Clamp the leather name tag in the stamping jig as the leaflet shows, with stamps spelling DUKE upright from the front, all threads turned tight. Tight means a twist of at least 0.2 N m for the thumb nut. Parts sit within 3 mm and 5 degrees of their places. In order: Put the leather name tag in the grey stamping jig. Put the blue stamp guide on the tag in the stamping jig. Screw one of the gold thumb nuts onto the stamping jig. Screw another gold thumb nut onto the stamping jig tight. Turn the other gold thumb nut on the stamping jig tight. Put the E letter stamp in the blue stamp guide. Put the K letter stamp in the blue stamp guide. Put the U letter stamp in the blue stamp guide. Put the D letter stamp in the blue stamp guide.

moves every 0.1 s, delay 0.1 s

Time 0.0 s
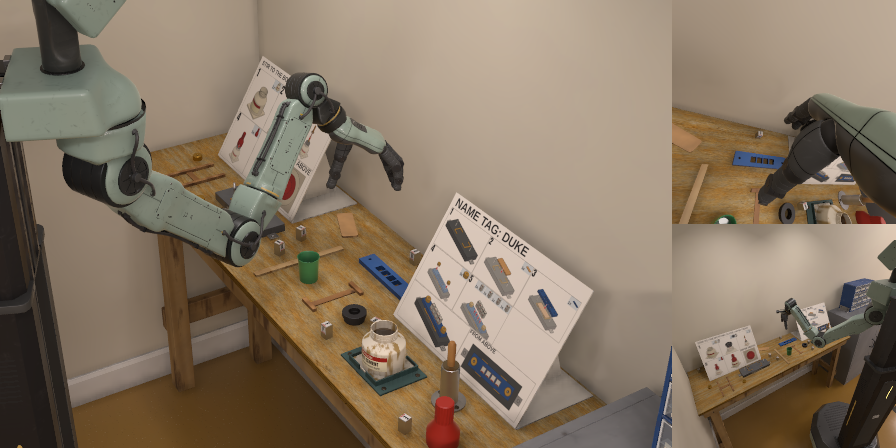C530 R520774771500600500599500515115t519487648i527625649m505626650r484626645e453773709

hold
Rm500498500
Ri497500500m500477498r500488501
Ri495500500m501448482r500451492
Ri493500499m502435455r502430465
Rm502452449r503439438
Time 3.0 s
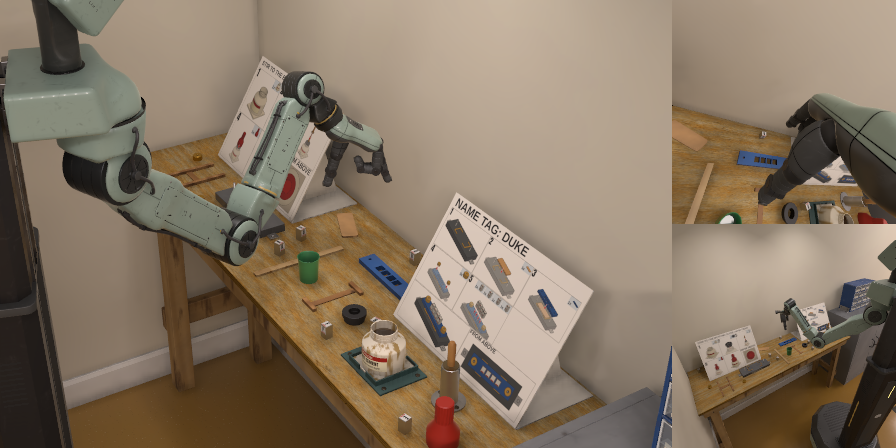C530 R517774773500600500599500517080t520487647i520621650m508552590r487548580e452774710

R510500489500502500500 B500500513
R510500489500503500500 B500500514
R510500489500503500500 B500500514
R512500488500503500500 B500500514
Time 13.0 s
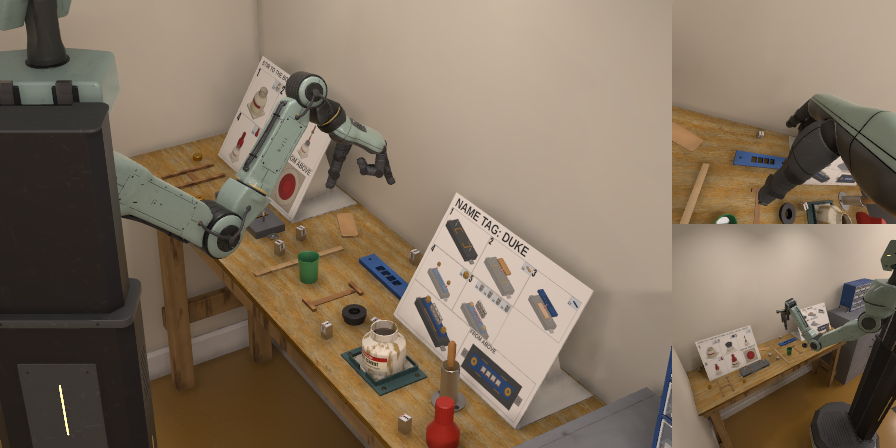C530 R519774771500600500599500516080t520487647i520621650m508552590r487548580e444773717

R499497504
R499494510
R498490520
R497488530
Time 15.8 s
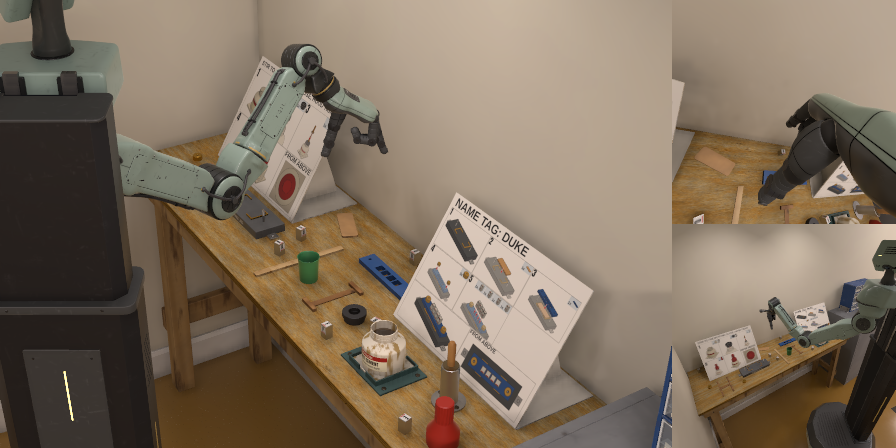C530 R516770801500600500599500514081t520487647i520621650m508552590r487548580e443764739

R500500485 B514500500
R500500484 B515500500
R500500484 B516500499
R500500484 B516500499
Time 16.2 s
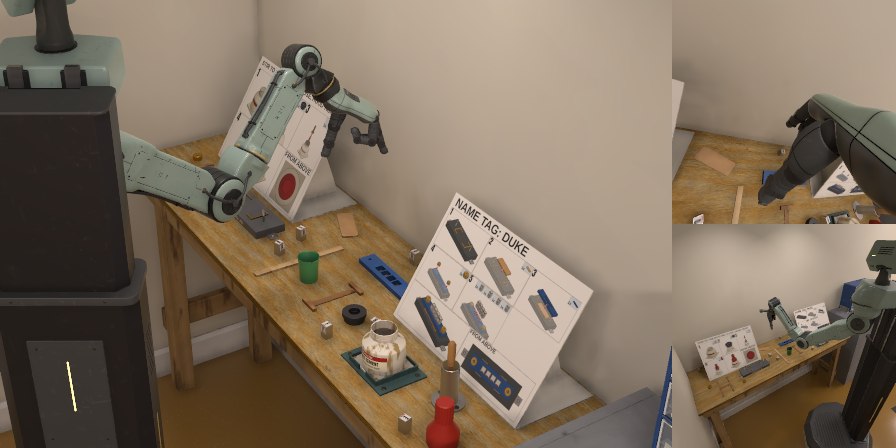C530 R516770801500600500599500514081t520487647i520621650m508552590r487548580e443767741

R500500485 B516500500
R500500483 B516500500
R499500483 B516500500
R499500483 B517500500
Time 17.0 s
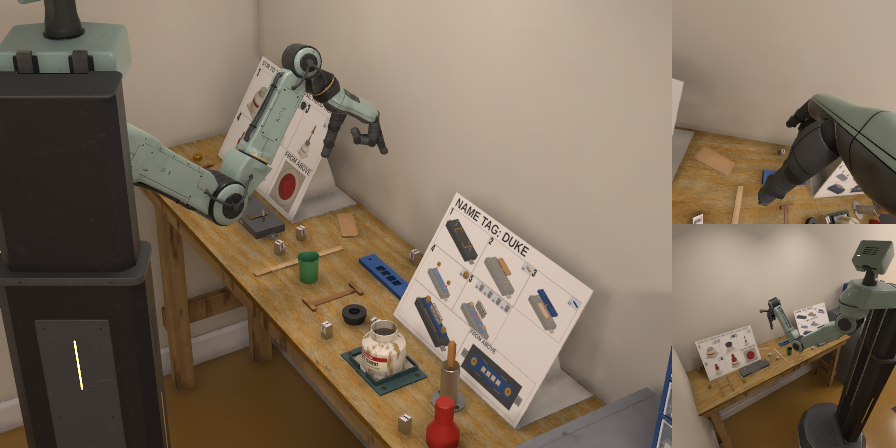C530 R516771800500600500599500514081t520487647i520621650m508552590r487548580e443773748

R500500484 B515500499
R500501485 B515500499
R500500486 B514500500
R500499487 B513500500
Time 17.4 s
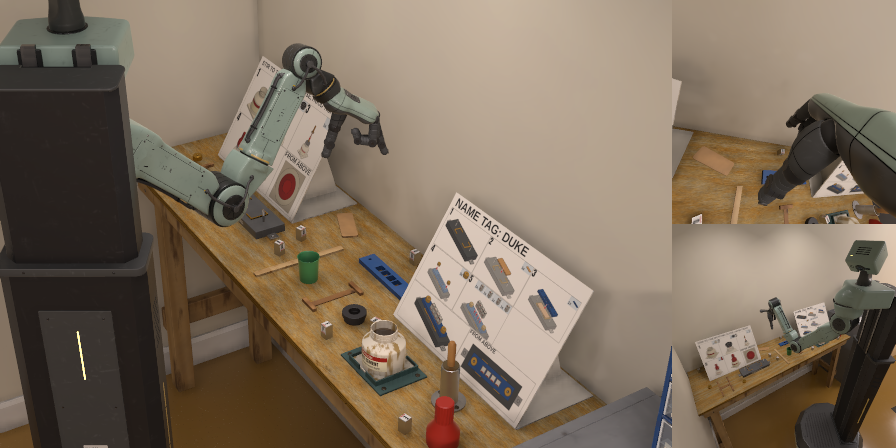C530 R516771800500600500599500514081t520487647i520621650m508552590r487548580e443776752

R500499487 B513500500
R500500488 B512500500
R500501489 B511500500
R500500489 B510500500
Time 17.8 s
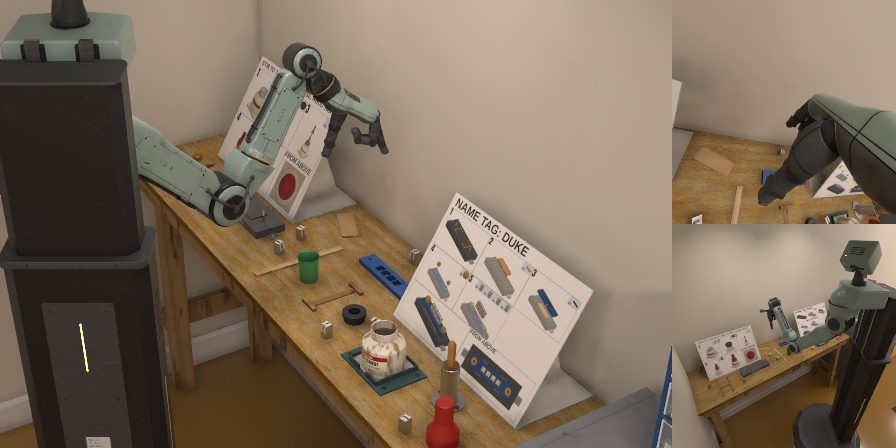C530 R516771800500600500599500514081t520487647i520621650m508552590r487548580e443777754

R500499490 B509500500
R500500492 B508500500
R500500494 B507500500
R500500495 B505500500
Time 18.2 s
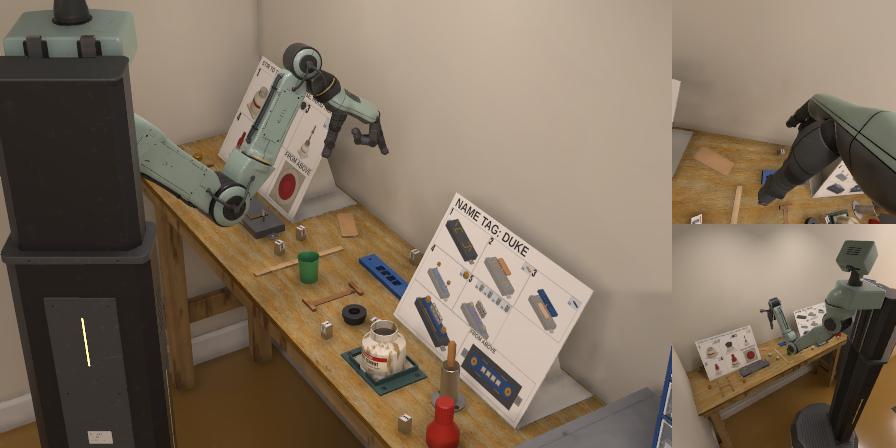C530 R516771800500600500599500513081t520487647i520621650m508552590r487548580e444778756

R499500495 B504500500
R499500496 B503500500
R500499498 B502500500
hold
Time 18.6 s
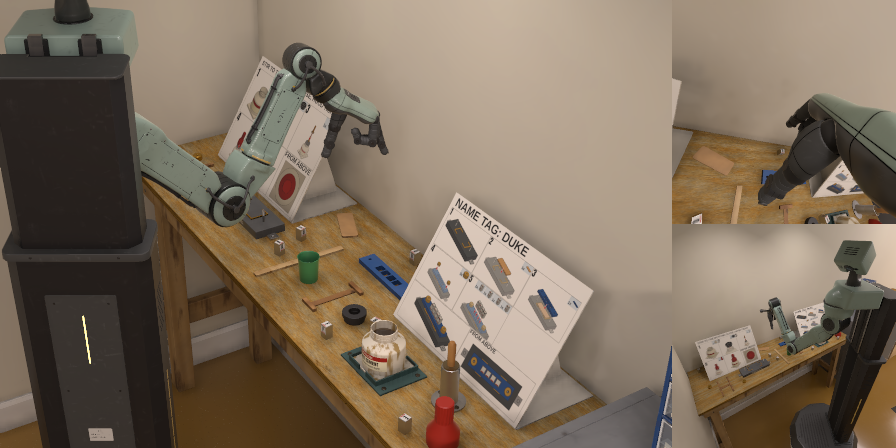C530 R516771800500600500599500513081t520487647i520621650m508552590r487548580e443779757

R500500500
hold
hold
hold
R498497499501500499500t500503501i500497500
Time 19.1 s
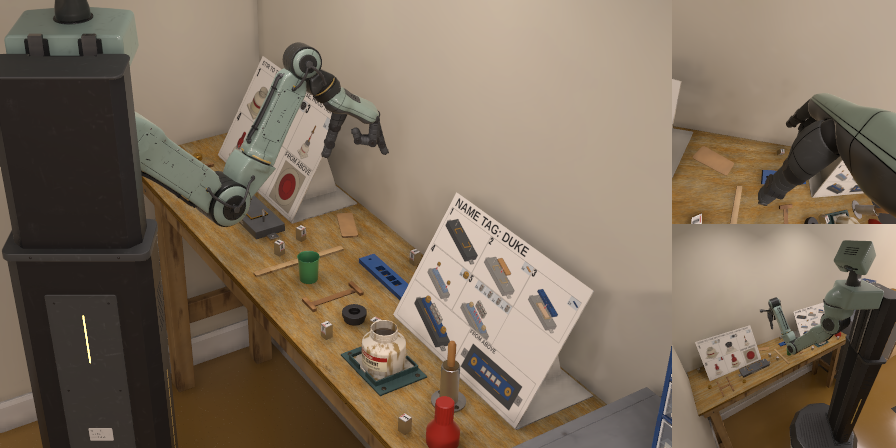C530 R516771800500600500599500513081t520487647i520621650m508552590r487548580e444778757

R495494498503500497500t500507501i500494500
R490489497507500494500t500510501i500492500
R485483496510499491500t500511500i500494499
R482480495511499490500t500510500i500493499
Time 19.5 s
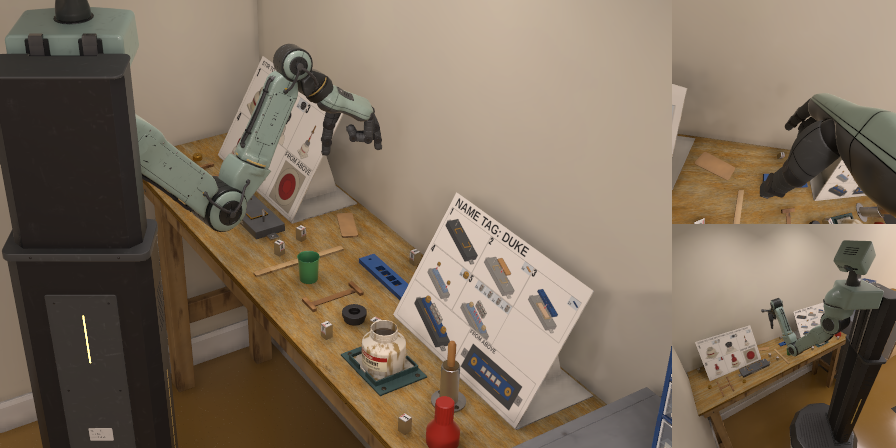C530 R514767799507599508599492513068t520496649i520612651m508552590r487548580e441781755

R481479497512500490500t500510500i500492500
R481481505513499490500t500510500i500490496
R480485514513499492500t500510496i500489490
R484499526511499497500t500511489i501490485
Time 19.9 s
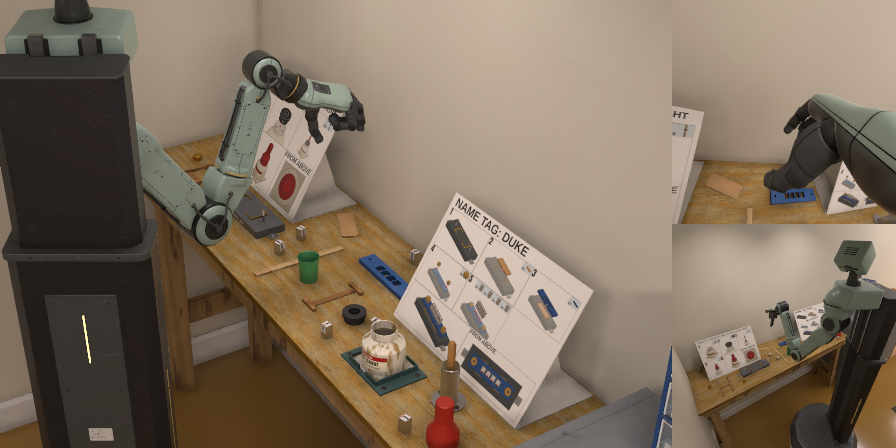C530 R504757802523593529596473511046t520510648i520598646m508552590r487548580e432788750

R491516534508498502500t501511484i500496492
R500534527505498505500i501497492
R506546514502499506500t501504491i501497495
R508550506502499506500i501497495
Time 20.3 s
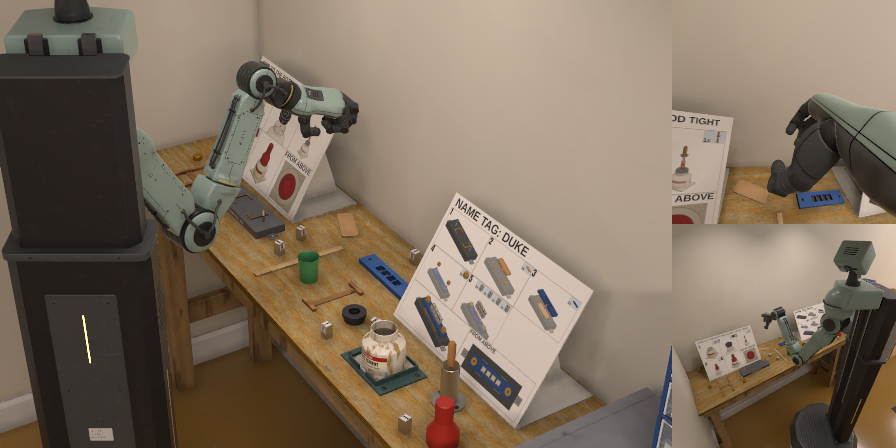C530 R503767813518591536597477511032t521521633i521592635m508552590r487548580e427791749

R507550505502499505500
R507551505501499505500t501500499i500500499
R508551506501499506500
R508551505501499506500
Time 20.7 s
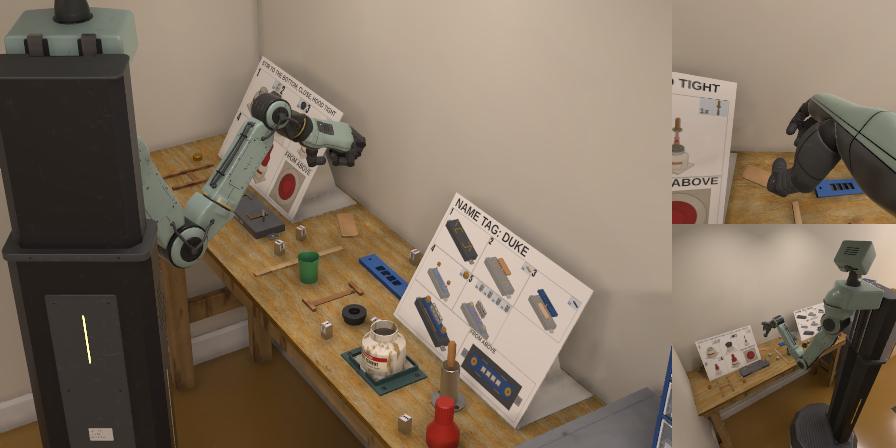C530 R505789816509592538598485512030t522522630i522590631m508552590r487548580e421795742

R508551505501499505500
R508552505501499505500t499500500
R507551505501500505500
R507546505501500505500
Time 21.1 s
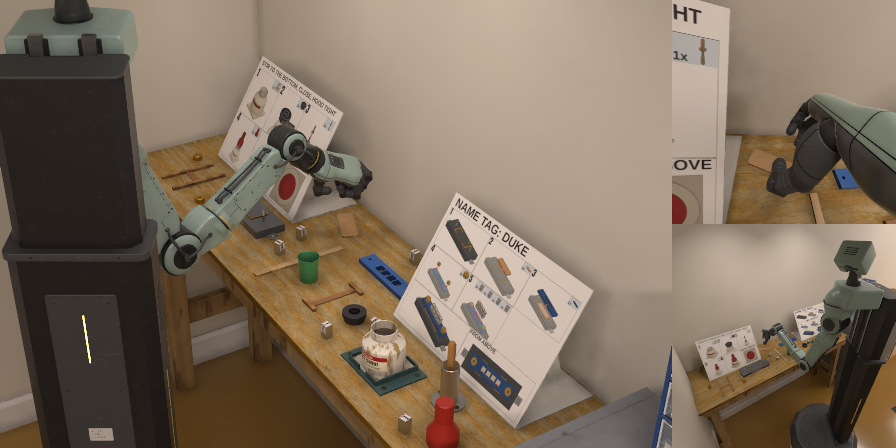C530 R509814819499592540599495514030t522522630i522590631m508552590r487548580e418797737

R506541504501500504500
R505529502501500503500
R503517501500500502500
R501508500
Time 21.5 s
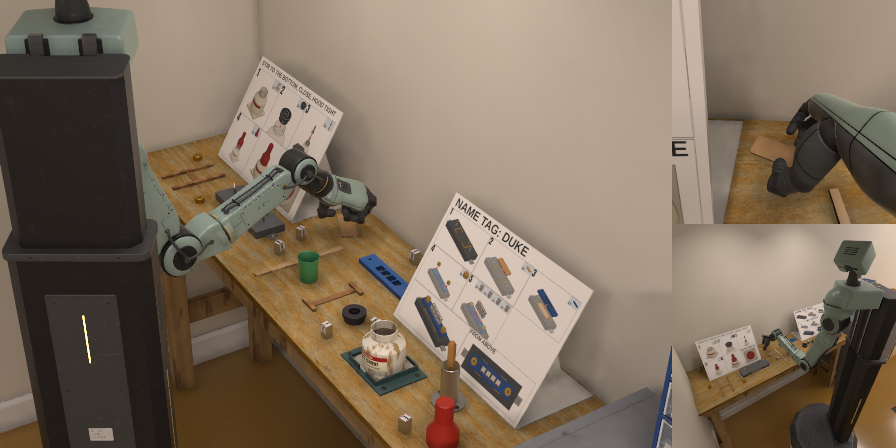C530 R510827820494591540599500514030t521522630i522590631m508552590r487548580e419797737

hold
hold
hold
hold
R501503501
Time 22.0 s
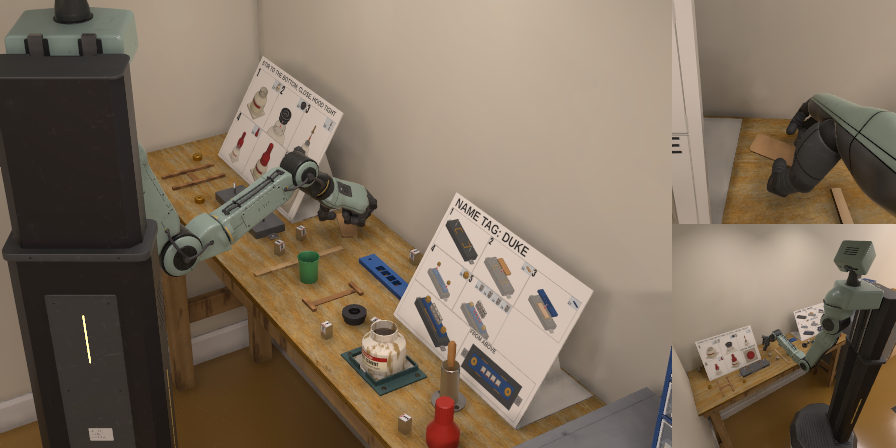C530 R510828820494591540599500514030t521522630i522590631m508552590r487548580e419797737

R501507502
R501511504
R502514504
R501513502
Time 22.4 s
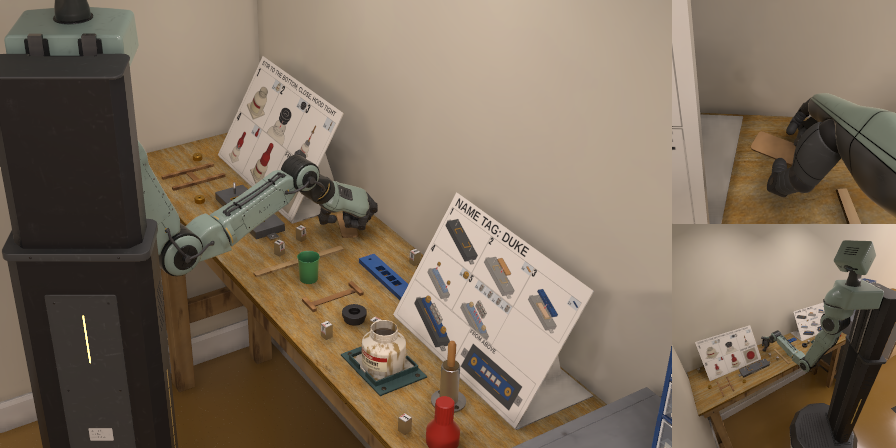C530 R511832822494591540599500514030t521522630i522590631m508552590r487548580e419797737

R500509500
R500504500
hold
hold
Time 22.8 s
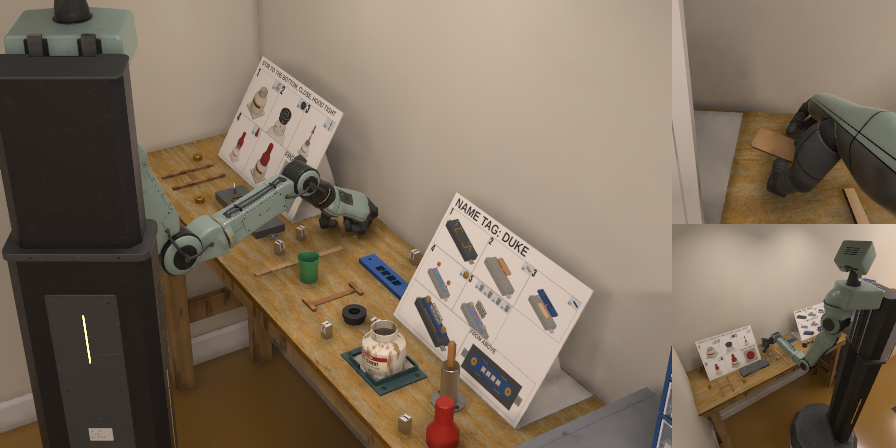C530 R511834822494591540599500514030t522522629i522590631m508552590r487548580e419797737

Rt500502500i500499500
Rt501505500i501495500
hold
Ri500495500
Rt500504500i501495500
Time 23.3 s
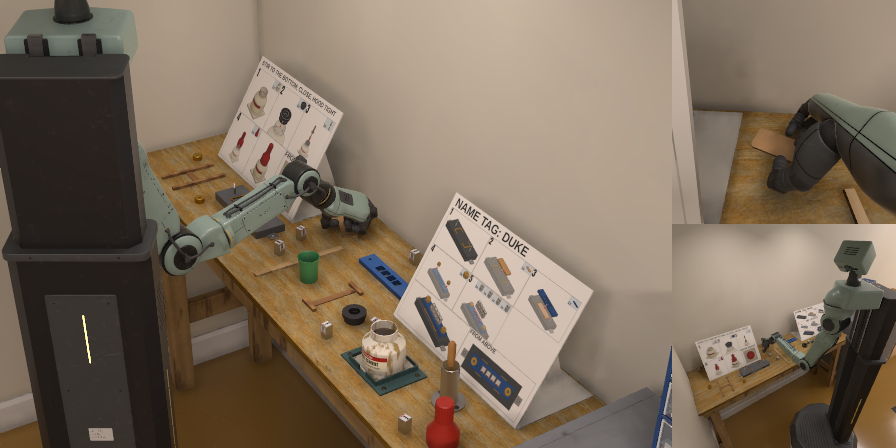C530 R511835822494591540599500514024t523526629i523586630m508552590r487548580e419797737

Ri500495500
Ri500495500
Rt499500499i500499499
Rt500502499i501497499m500500498r500500498
Rm500500496r500500497
Rt500504499i501496499r500500497
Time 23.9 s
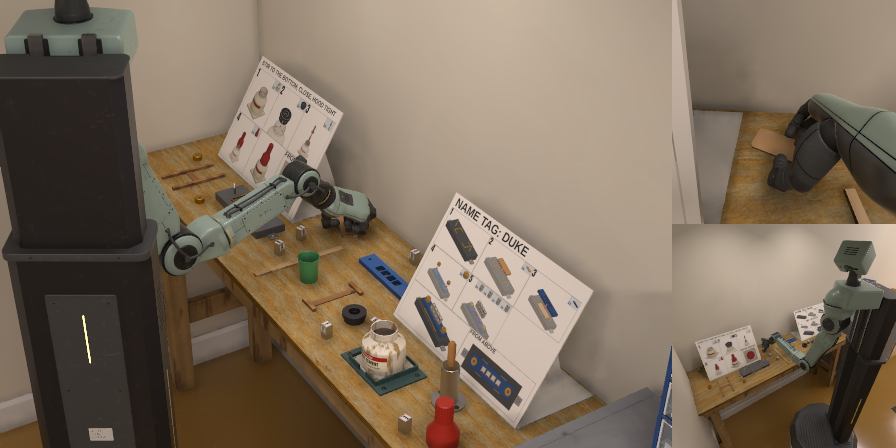C530 R511835822494591540599500514020t523528629i523582630m508552589r487548579e419797737

Rm500500497r500501497
Rm500500498
R500500500i500495499m500500498r500501498
R500495500t499504498i500494498m500500497r500500498
R499486499500499500500t499505498r500500497
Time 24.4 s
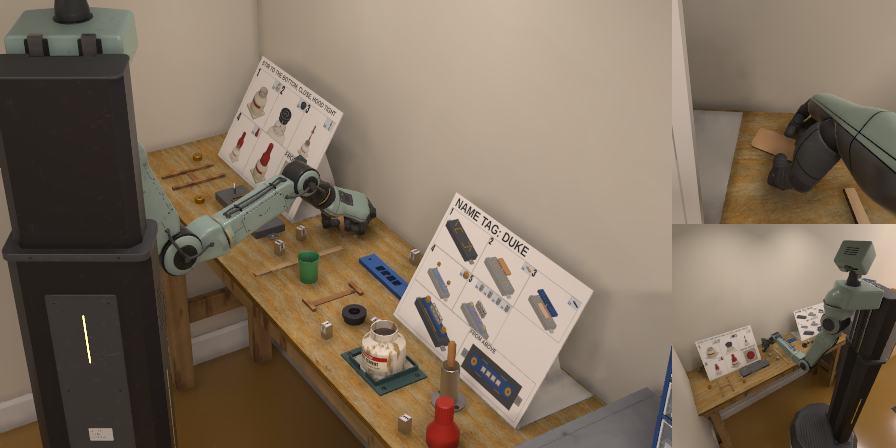C530 R511835822494591540599500514019t523529629i523582630m508552585r487549575e419797737

R498472495500498500500i501492497m500500496r500500497
R496460490500496500500t500504499i501493498m500500496r500501497
R494452487500495500500r500501497
R492449486500494500500t500506498i501492497m500501497r500501497
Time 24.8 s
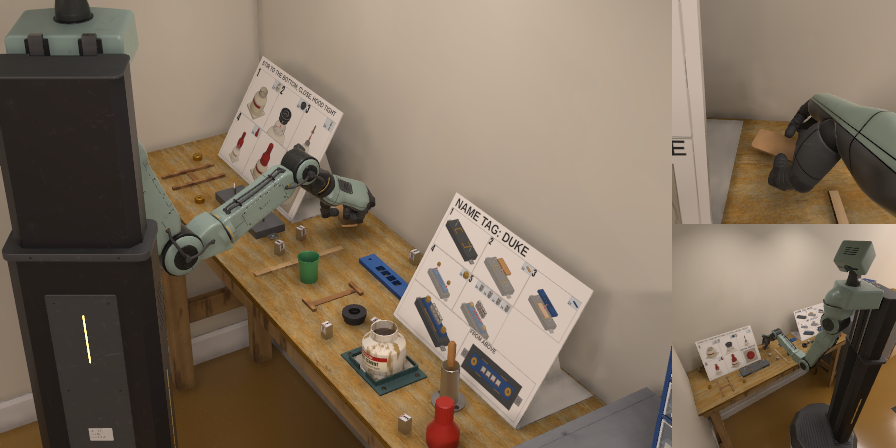C530 R510824820493591540599500517019t523529629i523582631m508552580r487550572e419797737

R486450488500493500500t500507497i501491497
R478453491500493501500t500508497m500501498r499501498
R466463496499493501500t500510497i502489496m500501498
R456474502499492501500t500511496i502488495
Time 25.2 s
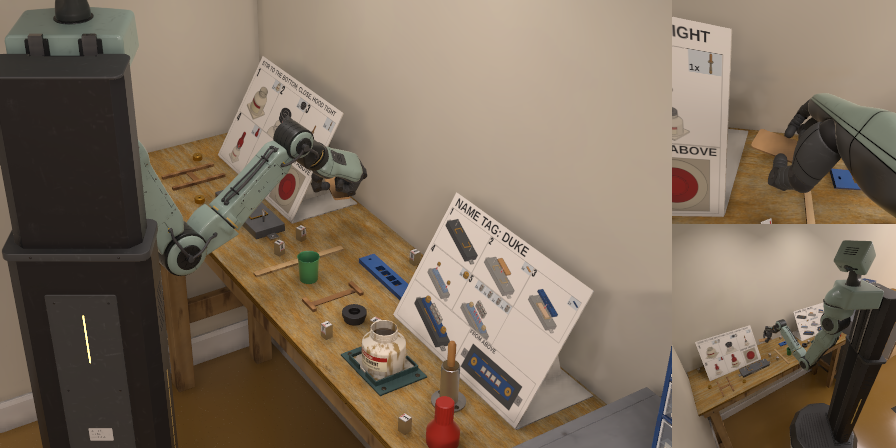C530 R504802814490591540597499526020t523529629i523582631m508553577r487551569e422797737

R450487507500492501500
R448496511500493501500
R447504514500494501500t501511496
R449510516500494501500
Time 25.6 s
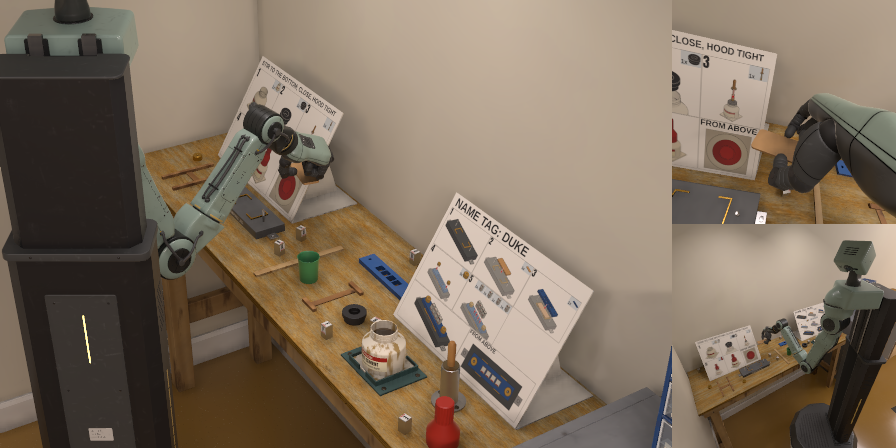C530 R483795816486591538593499536020t522529630i523582631m508554576r486551568e414799735

R454519518500493501500
R459527521500493501500
R465534523500493501500
R471538524500494501500t500510496i502489495
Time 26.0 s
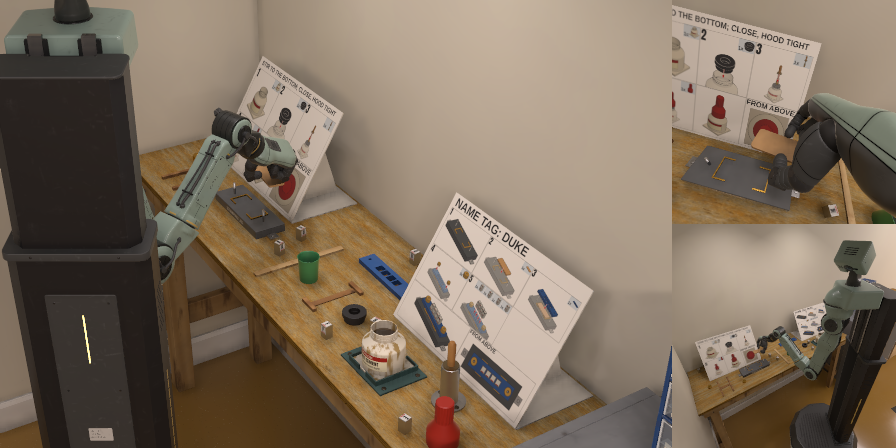C530 R460804825482591536589500546020t523529630i523582631m508554576r486551568e402802729

R476539522500495500500t500511496
R480535518501496500500i502488495
R488527511501497500500
R496517504
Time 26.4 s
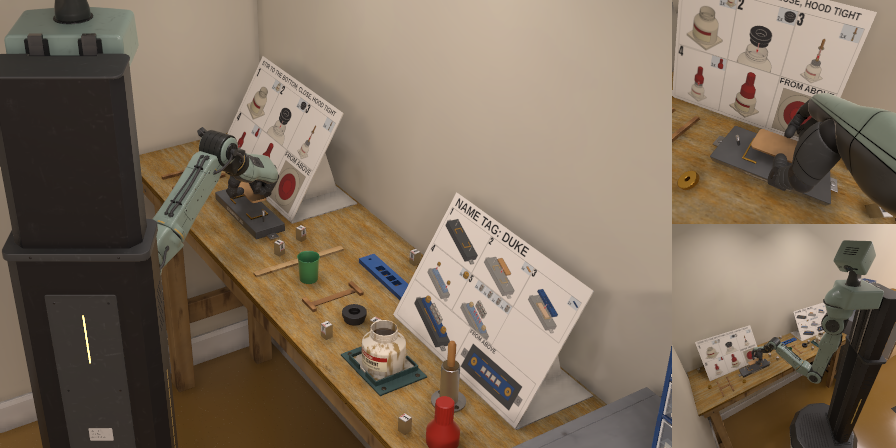C530 R449820834479592534585500552020t523529630i523582631m508554576r486551568e398803726

R499509501
Rt500509496i502490496
Rt500506497i501493497r500501499
Rt500505498i501494498
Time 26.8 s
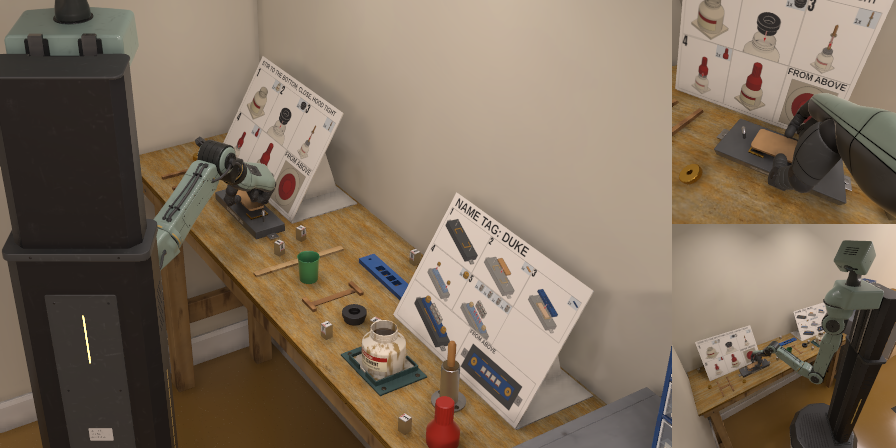C530 R449824835479591535585500552020t523529629i523582631m508554576r486551568e397803725

hold
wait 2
R501503501500500501500
R502507501
R502510501
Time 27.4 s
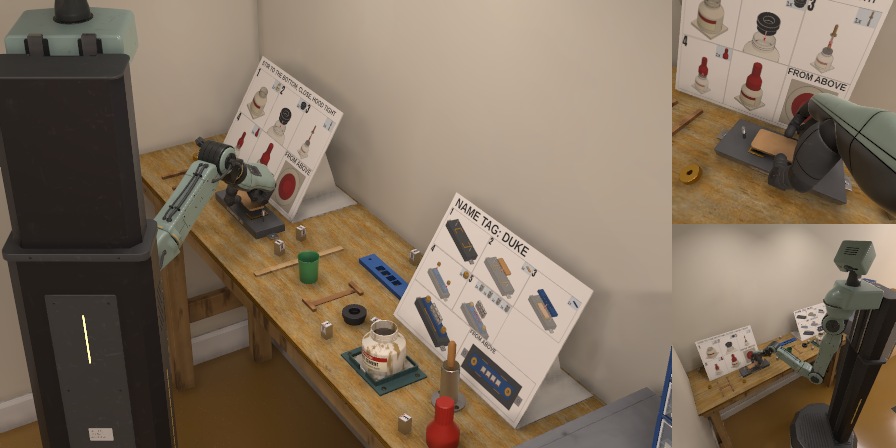C530 R449824835479591535585500552020t523529629i523582631m508554576r486552567e397803725

R500511500
R500508500
R500506500
R500503500
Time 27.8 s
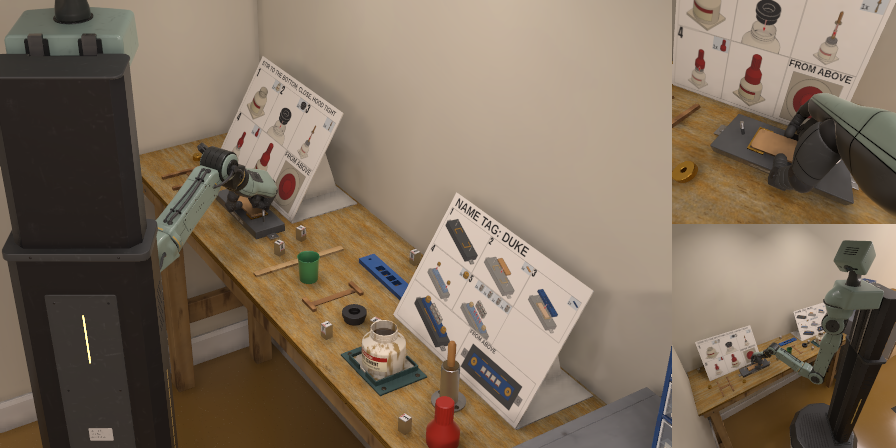C530 R449829835478591535585500552020t523529629i523582631m508554576r486552567e397803725

hold
Rt500506497i501492497
Rt500507497
Rt500506498i501493498
Rt500502499i500498499
Rt500499500i500501500
hold
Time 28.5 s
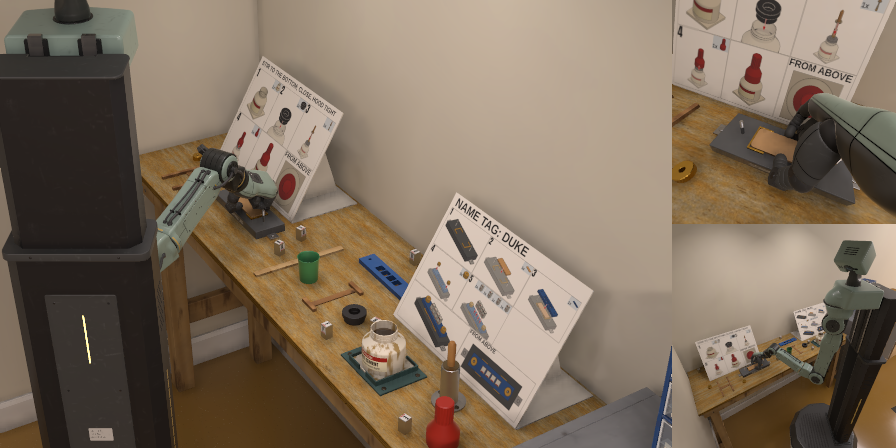C530 R449829835479591535585500552021t523529629i523582630m508554576r486552567e397803724

Rt500498500i500501500
Rt500498500i500502500
Rt500496500i500504500
Rt499492502i499509500m500499504r500498504
Rt496491504i498510502m500498508r500498506
Rt496492504i498509502m500498509r500499506
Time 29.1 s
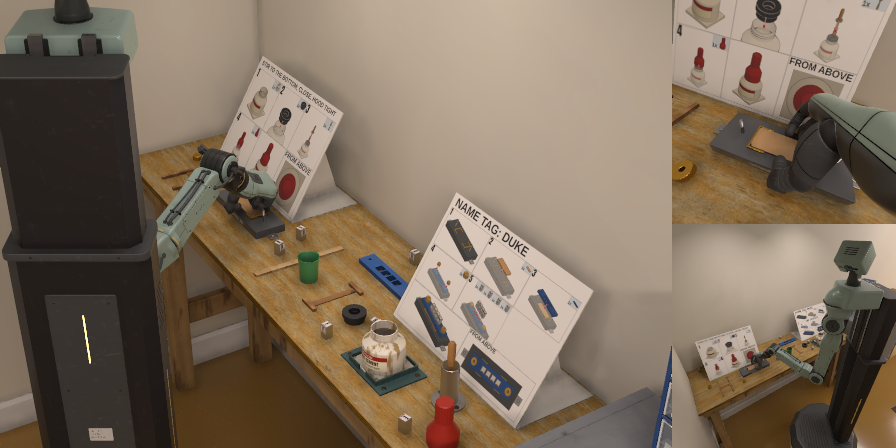C530 R449829835478591535585500552029t523523630i523589630m508554578r486551569e397803725

Rt496494503i499502501m500499508r500499507
Rt497495502i500498500m500500506r501499506
Rr501498505
Rt496496502r500499503
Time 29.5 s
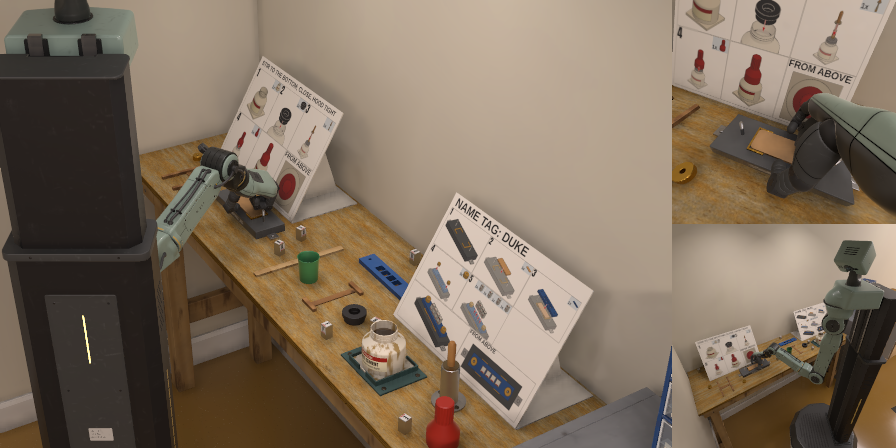C530 R450828835478591535585500552033t521520632i521593632m508552587r486550576e397803725

Rt497495502m500500501r500499502
R499503500
R499499499
R498492498t498496502
R496479492499500499500t499498501
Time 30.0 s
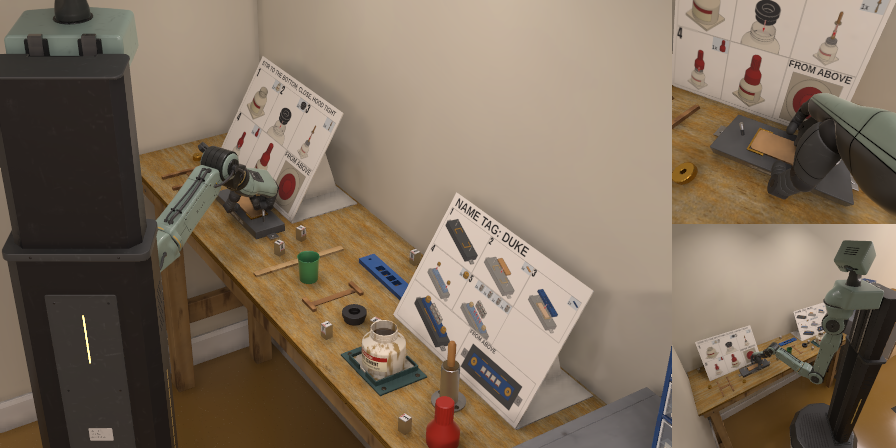C530 R450828835478591535585501552035t520518633i521591632m508552589r487548580e397803725

R495467485498500498500t502504498
R496463477497500498500t502505497
R499464471496500498500t502505497
R512472466495500498500
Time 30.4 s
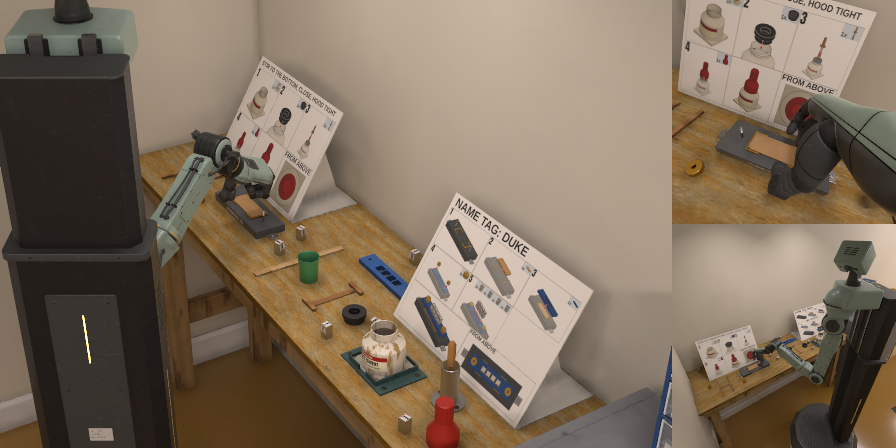C530 R448816829480593532585500552033t520519632i521591632m508552589r487548580e397803724

R526484464495500498500
R534492465495500498500
R537497466495500498500
R538499467495500497500
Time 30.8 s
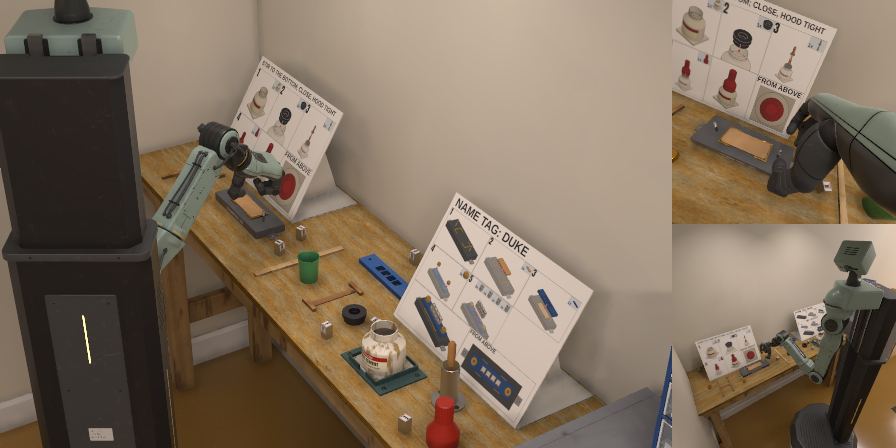C530 R458807813484595526586500552031t521522631i521591632m508552589r487548580e398803724

R538500466495500497500
R538500466496500497500
R538500467496500497500
R537501467496500498500
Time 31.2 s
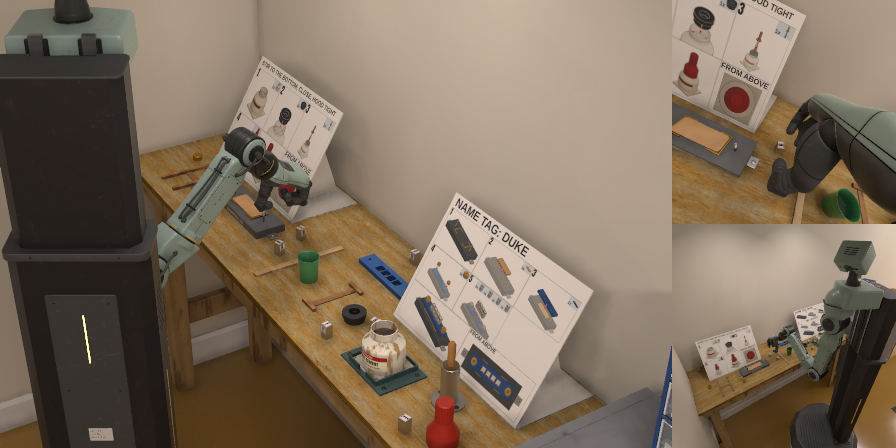C530 R475807798487597521585500552031t521522631i521591632m508552589r487548580e403803724

R538501467495501498500
R539503468495501497500
R539506470495500497500
R539509472496500497500
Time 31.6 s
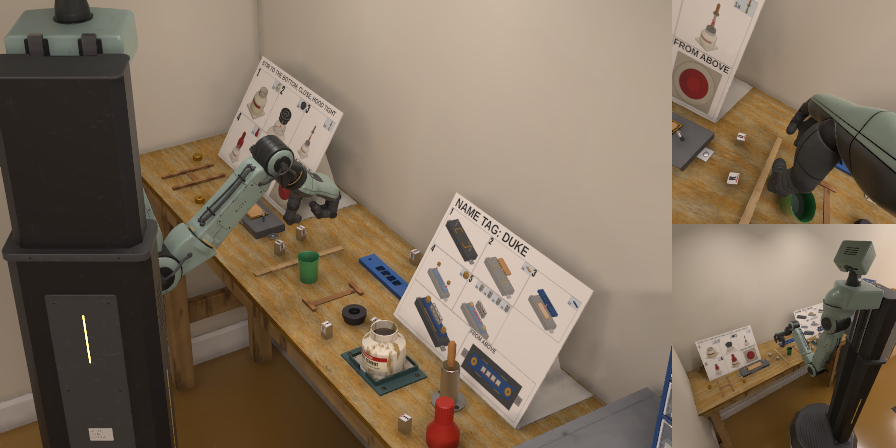C530 R492808784491598515585501552031t521522631i521591632m508552589r487548580e411801724

R540512473496501497500
R540516476495501497500
R540519479495500497500
R540523481496500496500
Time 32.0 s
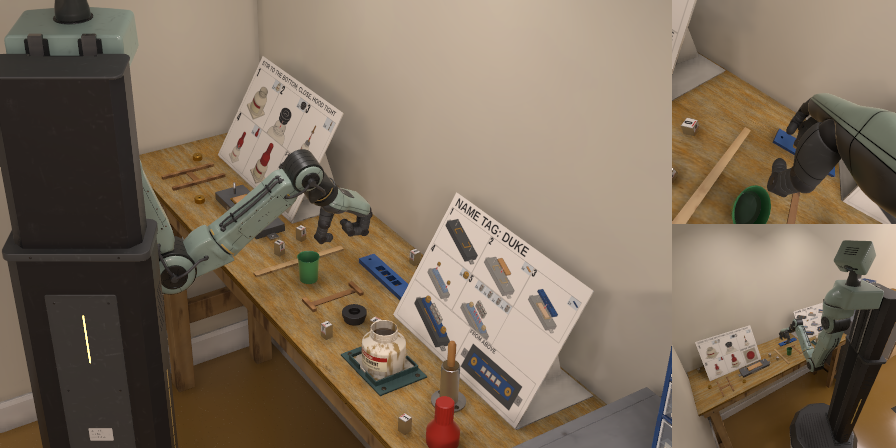C530 R513815770494600507585501552031t521522631i521591632m508552589r487548580e422799724

R539524483496501496500
R536522485496501497500
R532520487497501497500
R522515491498500497500
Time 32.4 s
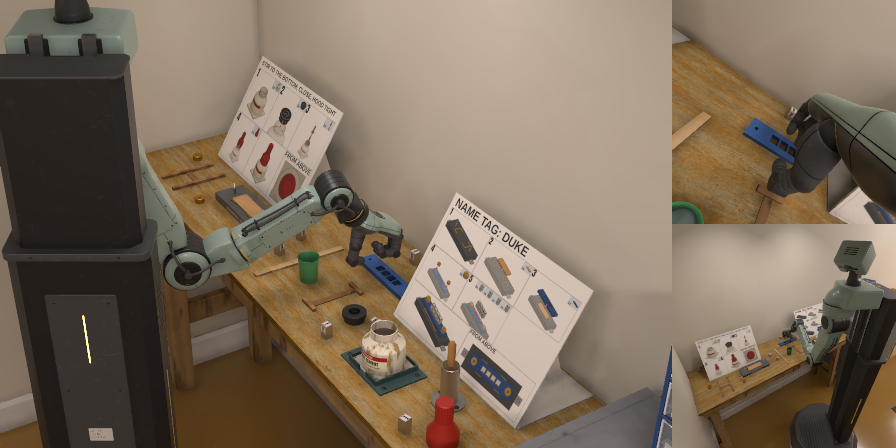C530 R530825763497600502586501552031t521522631i521591632m508552589r487548580e430796723

R513509495498500498500
R505504498
R501501500
hold
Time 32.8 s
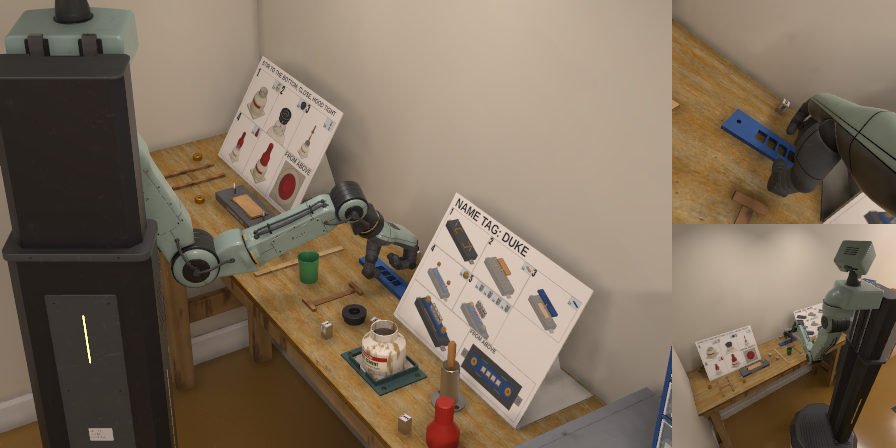C530 R535828760499600500586501551031t521522631i521591632m508552589r487548580e432795723

hold
hold
R500502502
R500506503500500499500
R499511504
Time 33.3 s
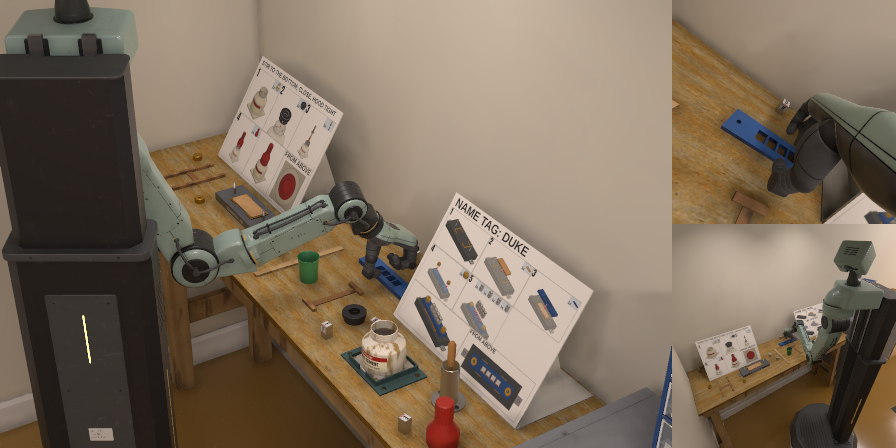C530 R535829761499600500586501551031t521522631i521591632m508552589r487548580e431795724

R499514503
R500512502
R499509501
hold
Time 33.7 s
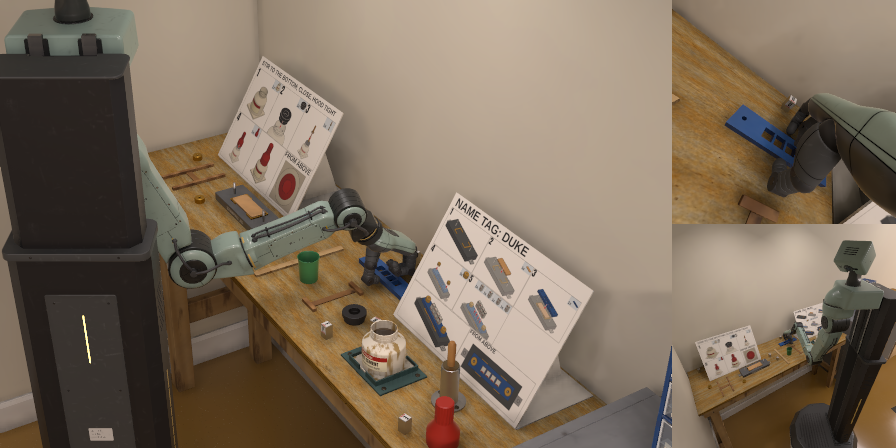C530 R535834762500600500586500551031t521522631i521591632m508552589r487548580e430796724

R499503500
Rt501501498i501498499
Rt501504498i501495499
hold
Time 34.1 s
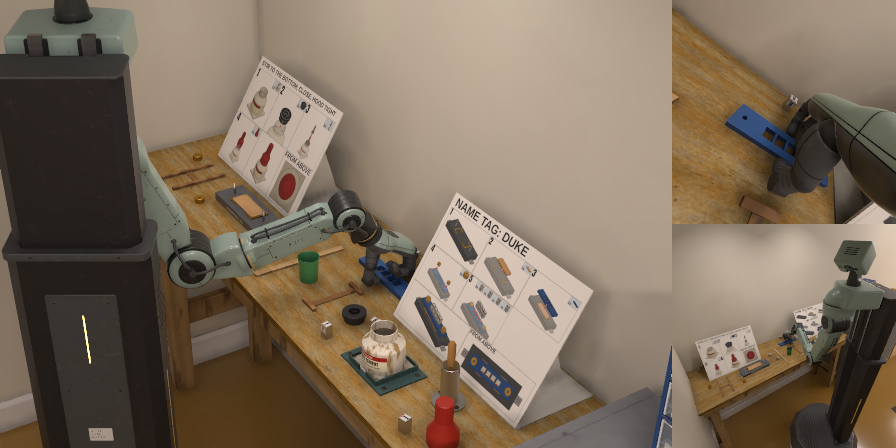C530 R535834762501600500586499551030t521522630i522591631m508552589r487548580e430796724

Rt500504500i500495500
Rt499498501i500495501
Rt500497501
Rt500499500i500500501
